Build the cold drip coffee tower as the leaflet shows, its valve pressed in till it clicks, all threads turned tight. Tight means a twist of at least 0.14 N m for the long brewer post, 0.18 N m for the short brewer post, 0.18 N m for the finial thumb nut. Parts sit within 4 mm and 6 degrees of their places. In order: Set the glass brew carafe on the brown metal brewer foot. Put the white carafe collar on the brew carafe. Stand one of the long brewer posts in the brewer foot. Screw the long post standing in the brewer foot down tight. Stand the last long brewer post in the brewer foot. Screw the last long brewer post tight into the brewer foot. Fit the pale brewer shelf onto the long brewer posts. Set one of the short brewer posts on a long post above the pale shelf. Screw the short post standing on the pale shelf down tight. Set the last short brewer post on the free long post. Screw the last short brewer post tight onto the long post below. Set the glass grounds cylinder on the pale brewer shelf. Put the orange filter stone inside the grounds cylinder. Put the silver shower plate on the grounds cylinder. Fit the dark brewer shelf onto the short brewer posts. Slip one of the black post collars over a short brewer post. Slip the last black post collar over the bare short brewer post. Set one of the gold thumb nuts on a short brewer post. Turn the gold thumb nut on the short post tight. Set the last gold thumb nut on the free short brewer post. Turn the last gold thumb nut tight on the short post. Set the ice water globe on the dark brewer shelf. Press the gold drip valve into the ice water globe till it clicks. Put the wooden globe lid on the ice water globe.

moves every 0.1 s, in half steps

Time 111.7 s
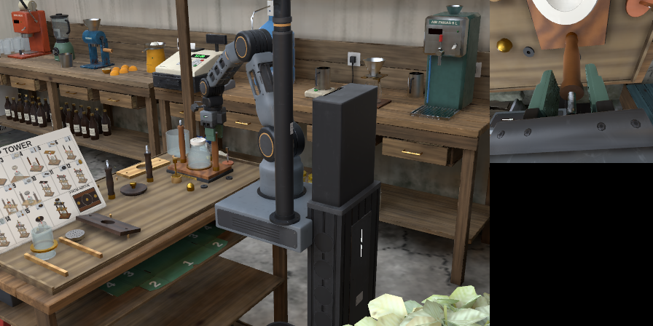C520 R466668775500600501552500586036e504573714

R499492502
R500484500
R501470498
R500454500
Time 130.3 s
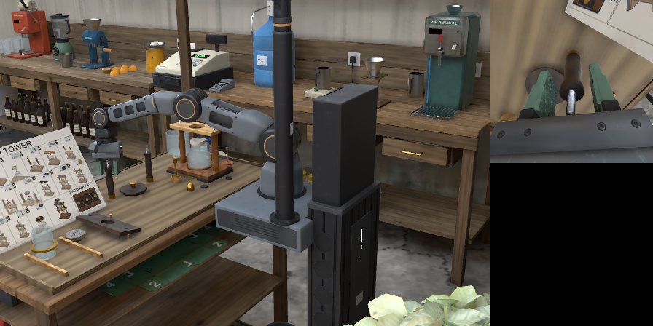C520 R375683729499598480400500503044e453619710

hold
hold
R500500500500500500460
R500500500500500500460
R500500500500500500460
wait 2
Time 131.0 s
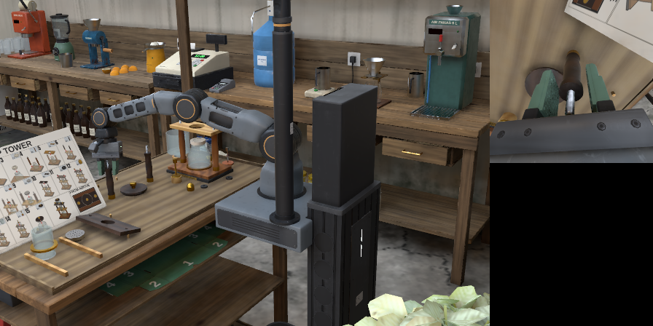C520 R375683729499598480400500503032e453619710

R500500500500500500463
hold
hold
hold
R500492500
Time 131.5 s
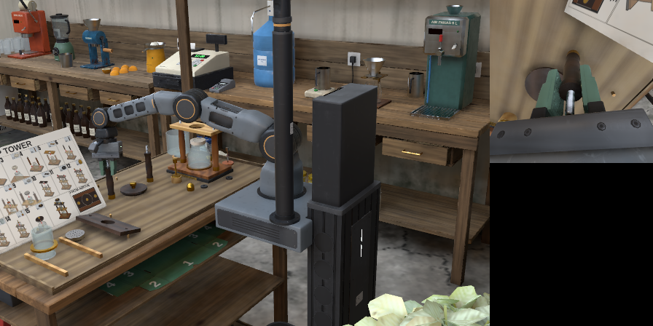C520 R375683729499598480400500503024e453619710

R504484502
R516466509500496500500
R533452518500486500500
R560438532501464498500
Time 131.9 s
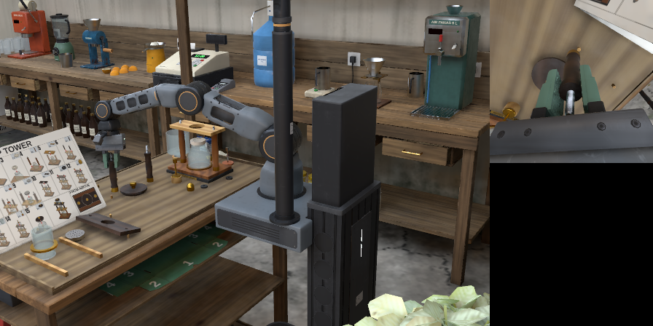C520 R378677731500598480400500499024e456613710

R576430541500442500500
R581430545500428500500
R581434545500420500500
R573438542501416498500
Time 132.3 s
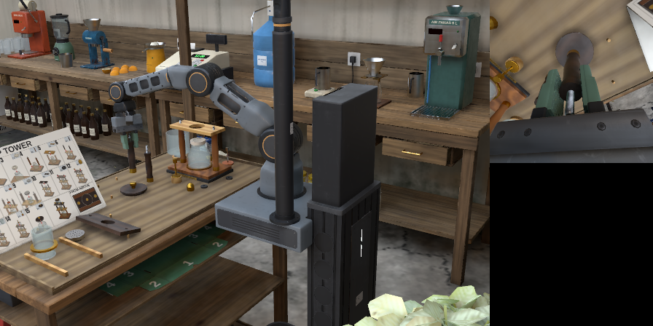C520 R397661741510598483416499445024e465599712

R570442540501416498500
R566446539501416498500
R562448537500418500500
R561448536500416500500
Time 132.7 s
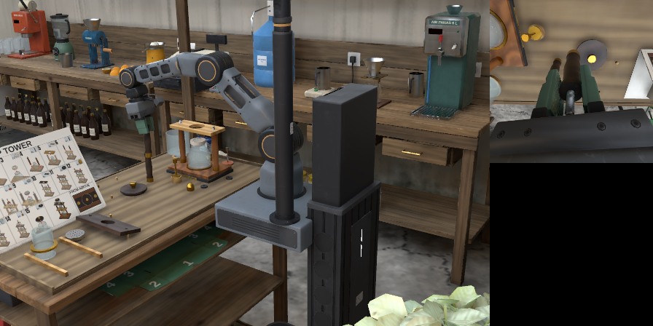C520 R410650749518598492463500407024e473590712

R560448538502416501500
R556450543502418501500
R551454548501418498500
R548456557501416498500
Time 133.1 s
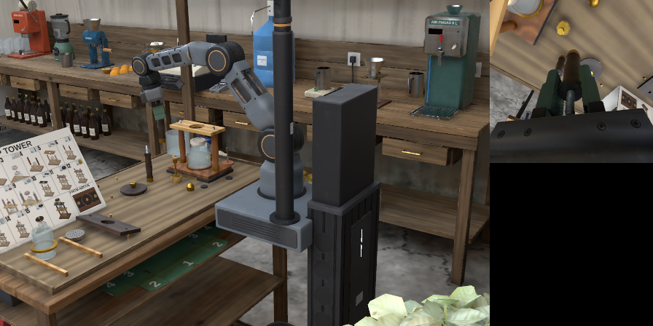C520 R422640758519598504523500403024e482582710

R545458563500416500500
R539462573502418501500
R531468580502418501500
R521474594502418501500
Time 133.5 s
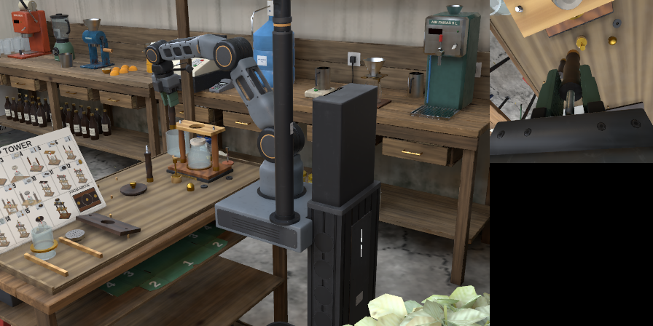C520 R430632774513598515574500433024e488579712

R514480601500418500500
R503488606501426498500
R496494602502436501500
R493498578502456501500
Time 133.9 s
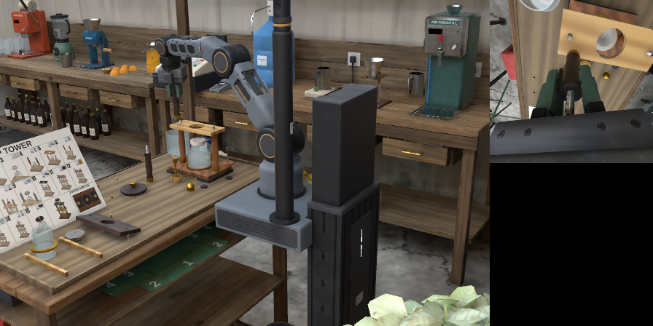C520 R431630793505598519596500473024e486586723

R496500546502476501500
R497500518502490501500
R498500506
hold
hold
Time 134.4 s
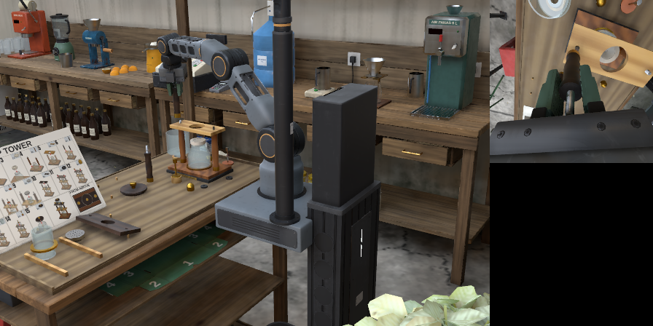C520 R430630800503598520599500484024e485590727

R506502502
R510504507
R512506507
R510510507
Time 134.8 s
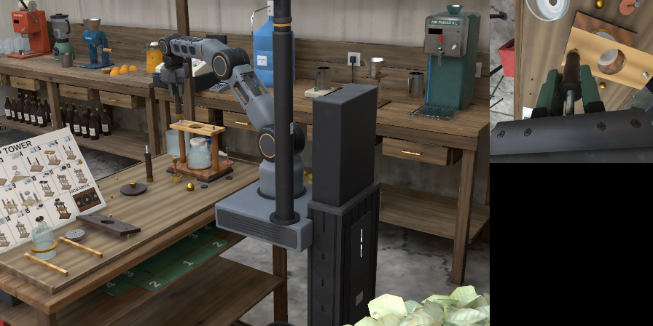C520 R432631801503598520599500484024e486589727

R505508504
R501506503
R500510500
R501514498
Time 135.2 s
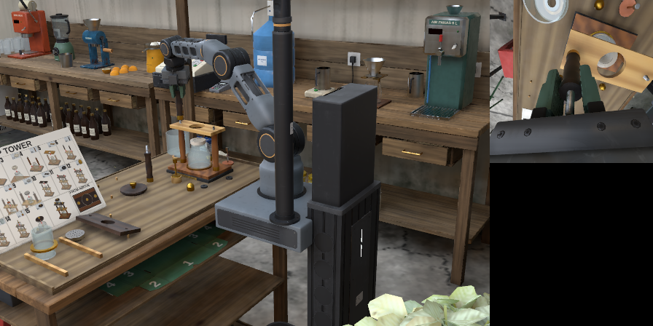C520 R433633801503598520599500484024e486589727

R500516500
R500516500
hold
hold
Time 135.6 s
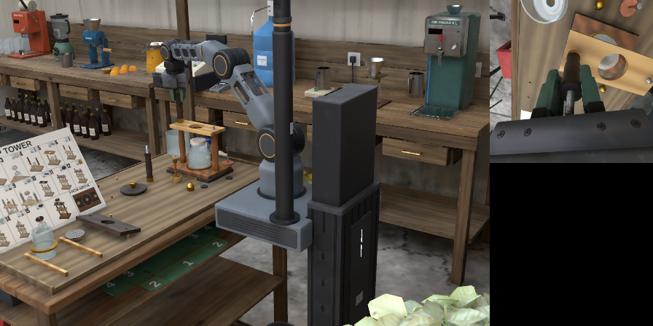C520 R433636801503598520599500484024e486589727

hold
R502504501500500500516
hold
hold
hold
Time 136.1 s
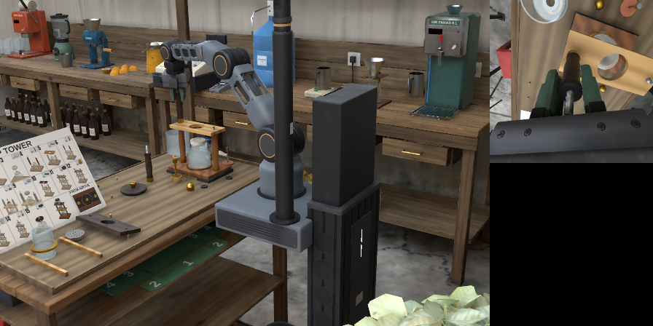C520 R433636801503598520599500484030e486589727

hold
hold
R498498499
hold
R500500500497496501500
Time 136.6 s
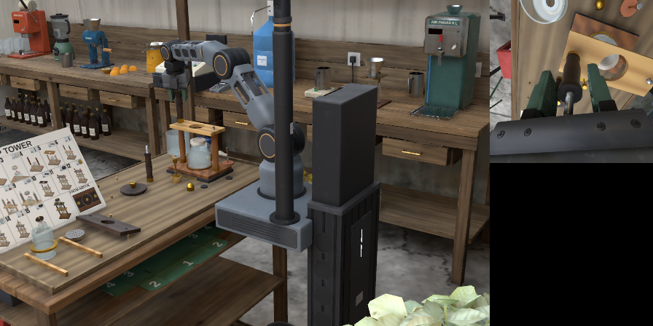C520 R433636801503598520599500484040e486589727

R500498500493488501500
R500498500485472500500
R499498497477452499500
R499498497475440498500
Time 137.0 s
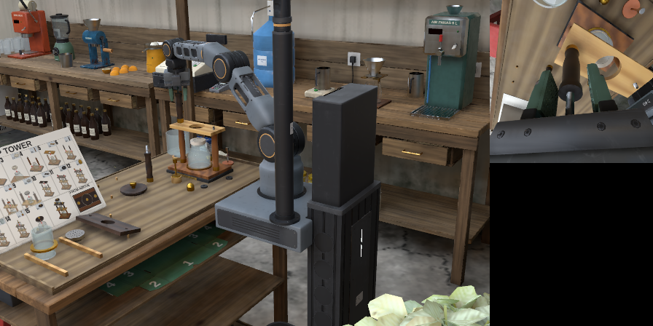C520 R433635801500600507600500510040e486592731

R501498498481438499500
R501498498490446498500
R501500498496460498500
R500500500498476499500
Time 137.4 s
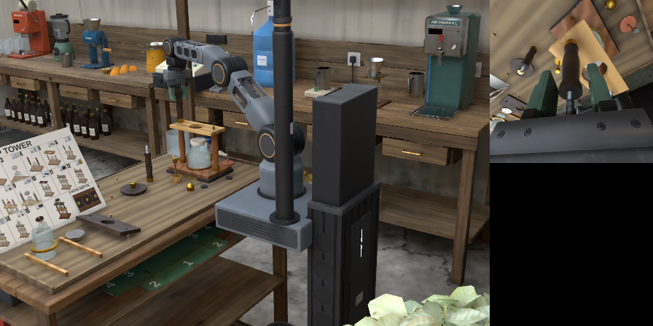C520 R433635801500600500591500541040e484597734

hold
hold
hold
R500500500500502500460
R498502499
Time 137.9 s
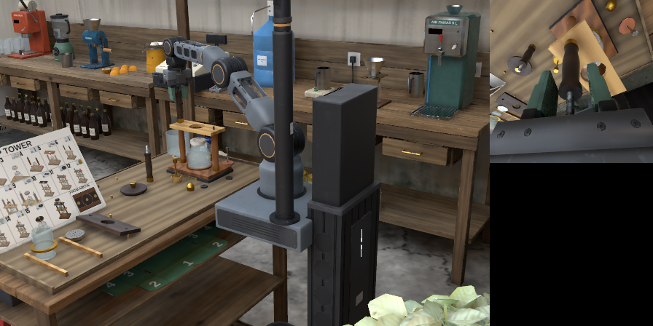C520 R433635801500600500589500545040e484598735

R498502499500510500500
R500500500500526500500
R500500500500562500500
R500500500500594500500
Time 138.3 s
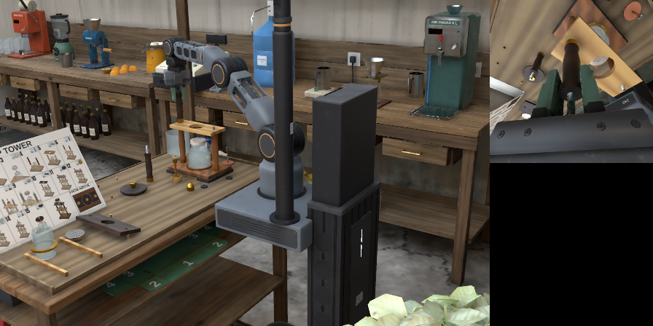C520 R432635801500600500599500515024e484598735

R500500500500610500500
R500500500498614499500
R500500500498612499500
R501500498498612499500
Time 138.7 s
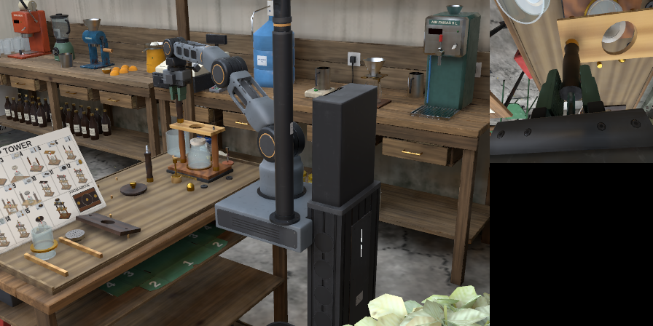C520 R432636801500600500578500438024e484598735

R501500498498614499500
R501500498498614499500
R501500498498614499500
R501500498497614501500
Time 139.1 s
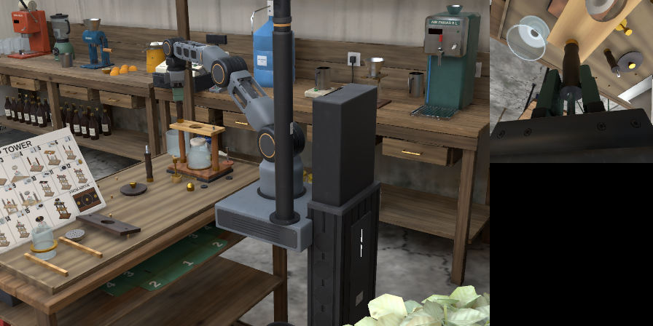C520 R432636801500600501506501400024e484597734

R501498498497612501500
R500498500497612501500
R501498498497614501500
R501498498497614501500
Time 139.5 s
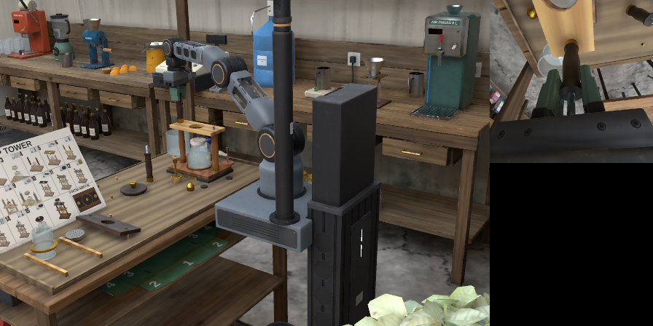C520 R433636801500600501431501428024e484598734

R501498498497614501500
R501498498497614501500
R501498498497614501500
R501498498497612501500
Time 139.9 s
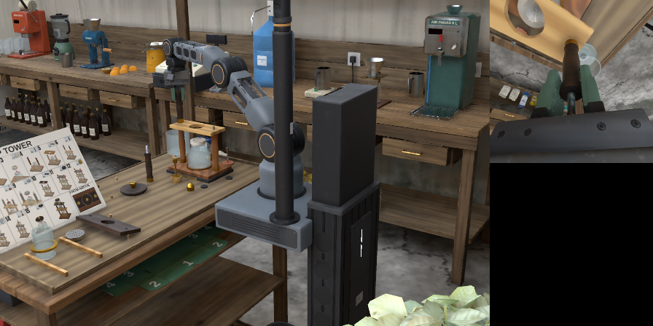C520 R433636801500600500400500503024e484598734

R501498498499612502500
R501498498499614502500
R500498500499614502500
R500498500499612502500
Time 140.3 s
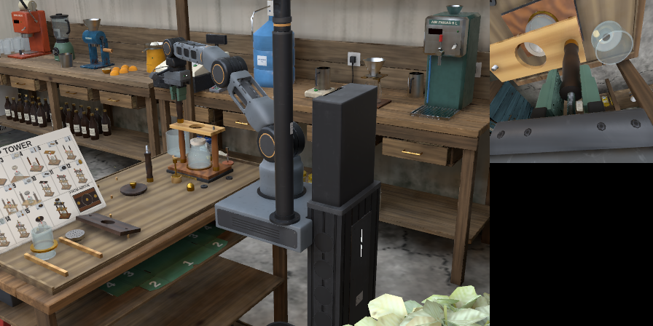C520 R433636801500600500434500575024e484598734

R500498500499612502500
R500498500499614502500
R498498499499614502500
R498498499500614500500
